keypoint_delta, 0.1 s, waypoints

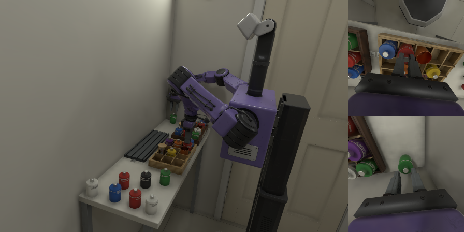R 52 581 1650, 4 99 10, -94 0 33, 30. L 130 589 1188, 0 100 0, -33 0 -94, 15. Base. Camera 677, 3 36 93, 100 -9 0

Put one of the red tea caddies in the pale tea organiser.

R500500500501499500500499499 L501510500501500505497500494 B500500500
